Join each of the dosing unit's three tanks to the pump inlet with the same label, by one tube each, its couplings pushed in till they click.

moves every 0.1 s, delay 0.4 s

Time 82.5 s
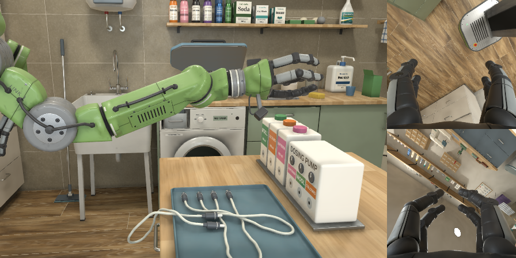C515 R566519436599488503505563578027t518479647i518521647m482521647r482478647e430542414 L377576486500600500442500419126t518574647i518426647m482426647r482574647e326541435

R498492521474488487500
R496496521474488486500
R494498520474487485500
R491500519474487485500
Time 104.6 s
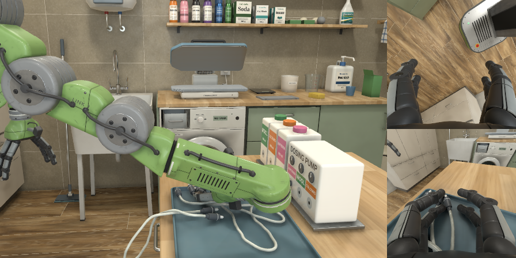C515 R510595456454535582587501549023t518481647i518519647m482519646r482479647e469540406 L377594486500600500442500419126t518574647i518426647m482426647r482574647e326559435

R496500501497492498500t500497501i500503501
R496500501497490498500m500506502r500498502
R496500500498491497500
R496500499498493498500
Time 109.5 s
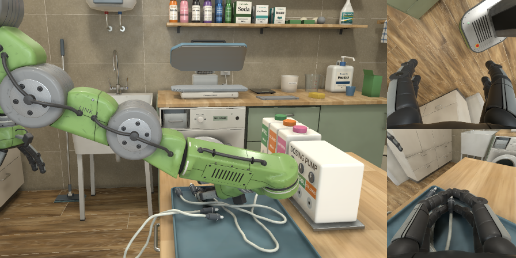C515 R508595456442541570577500564000t518497647i518507648m482511646r482487647e473541401 L377594467500600500451500413126t518574647i518426647m482426647r482574647e333559410

hold
hold
hold
R498493499
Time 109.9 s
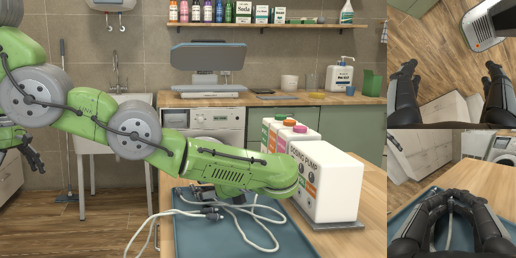C515 R508595456441541570577500564000t518497647i518507648m482511646r482486647e474541401 L377594466500600500452500413126t518574647i518426647m482426647r482574647e333559409

R499485501500501500500
R501476507500505500500
R502470513501509500500
R504477519501514500500
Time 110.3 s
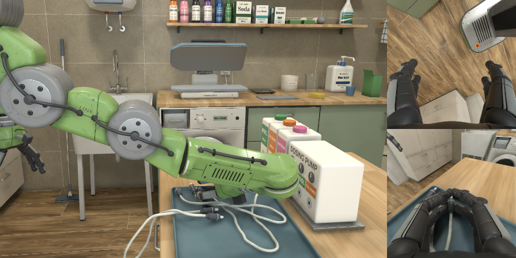C515 R508595456441541570577500564000t518497647i518507648m482511646r482486647e474541401 L377594466500600500452500413126t518574647i518426647m482426647r482574647e333559410

R507487523501517500500
R508494525501519500500
R509495524501520500500
R509496522501520500500
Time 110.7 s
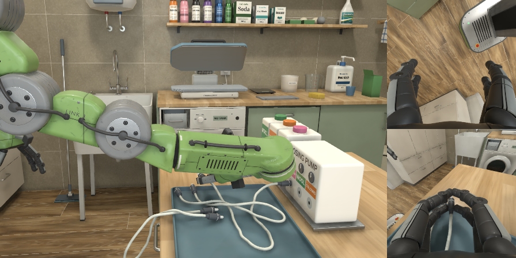C515 R509585461449541575583500556000t518497647i518507648m482511646r482486647e468541400 L377594467500600500452500413126t518574647i518426647m482426647r482574647e333559410

R510496520501520500500
R510496518502520500500
R511497516502520499500
R510497515503520499500
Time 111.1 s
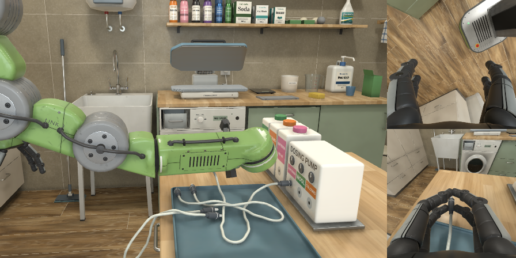C515 R514582472471541586595500532000t518497647i518507648m482511646r482487647e458547401 L377594467500600500452500413126t518574647i518426647m482426647r482574647e333559410

R511497513504520499500
R511498511505519499500
R510498509505519499500
R509498507506519498500
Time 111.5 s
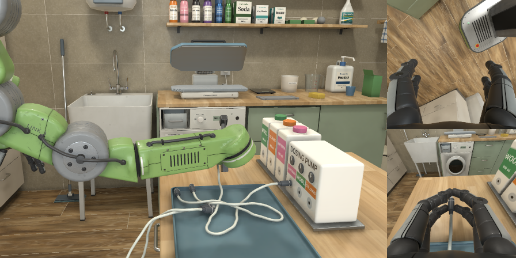C515 R519581480496539592600500504000t518497647i518507648m482511646r482487647e448552401 L377594466500600500452500413126t518574647i518426647m482426647r482574647e333559410

R509499505507519497500
R509499503508518496500
R508499502509518496500
R508500500509518495500
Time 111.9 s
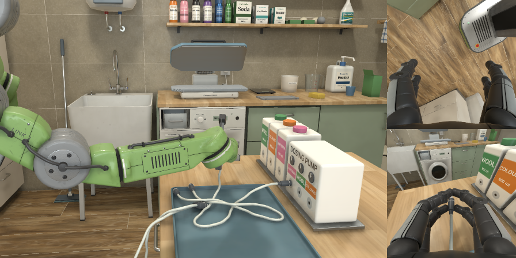C515 R524580485522533592597500477000t518497647i518507648m482511646r482487647e439555400 L377594466500600500452500413126t518574647i518426647m482426647r482574647e333559410

R508500499509517494500
R507500498508517494500
R507500496506518495500
R506500495504519496500
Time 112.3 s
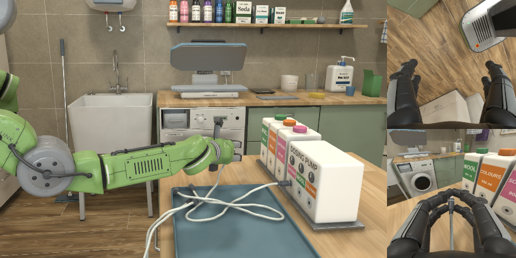C515 R529579487547521586588500452000t518497647i518507648m482511646r482487647e432559399 L377594466500600500452500413126t518574647i518426647m482426647r482574647e333559410

R505500494502519498500
R504498493500517501500
R504497493498515503500
R503497493497514505500
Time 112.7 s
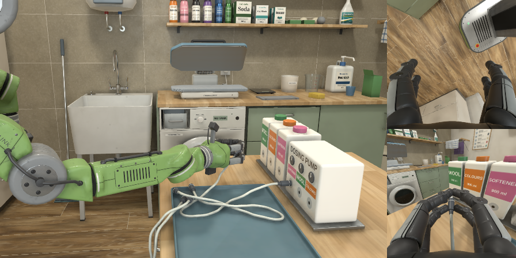C515 R533579486568508573573500432000t518497647i518507648m482511646r482487647e427562399 L377594466500600500452500413126t518574647i518426647m482426647r482574647e333559410

R503497492496515507500e507459511 Le500501500
R502497490495516510500
R502498490495515511500
R501499489495515511500e506479510
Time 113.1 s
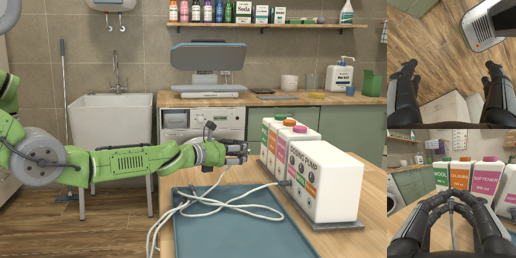C515 R536578483583511555555500417000t518497647i518507648m482511646r482487647e426555400 L377594466500600500452500413126t518574647i518426647m482426647r482574647e333559410

R501498488496516511500e504493509
R502503488497516511500e506500510
R507511489498514509500e511505513
R510517492499511506500
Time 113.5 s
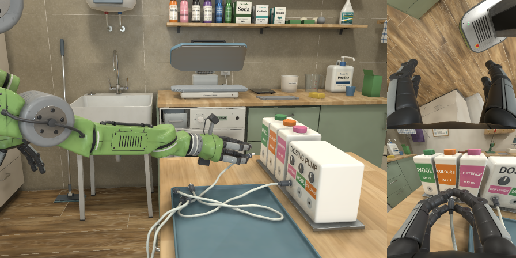C515 R538578478590526534535500406000t518497647i518507648m482511646r482487647e429537405 L377594467500600500452500413126t518574647i518426647m482426647r482574647e333559410

R510515495
R507509498
R503504499
R500500499
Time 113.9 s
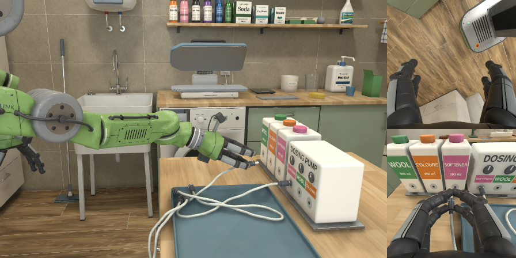C515 R540582473591539513515500401000t518497647i518507648m482511646r482487647e432537409 L377594466500600500452500413126t518574647i518426647m482426647r482574647e333559410

hold
R499499499
hold
hold
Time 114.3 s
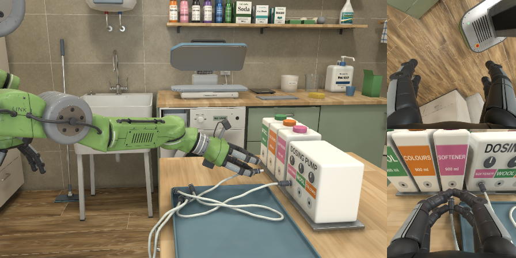C515 R543587473591541510512500401000t518497647i518507648m482511646r482487647e435539412 L377594466500600500452500413126t518574647i518426647m482426647r482574647e333559410

hold
hold
hold
hold
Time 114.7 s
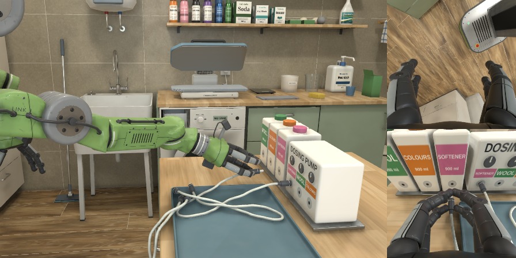C515 R543587472591541510512500401000t518497647i518507648m482511646r482487647e435539412 L377594466500600500452500413126t518574647i518426647m482426647r482574647e333559410

hold
hold
hold
R505499499500501502500
R512499500500501503500t500525485i500464476m500469482r500533481e511498507
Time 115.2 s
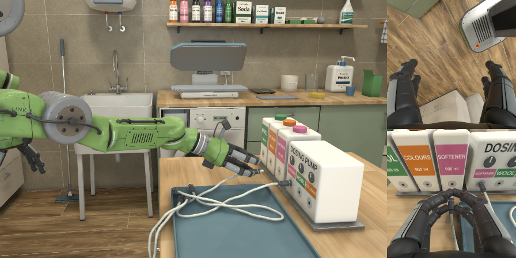C515 R543587472591541511512500401000t518497647i518507648m482511646r482487647e435539412 L377594466500600500452500413126t518574647i518426647m482426647r482574647e333559410

R518498500500501504500t500526484i500463475m500468481r500534480e515498509
R521498500500502506500t500526483i500463474m500467480r500535479e518498510
R520497500500502505500e517499510 Le500499500
R515498500500501503500e514500507 Le500498500
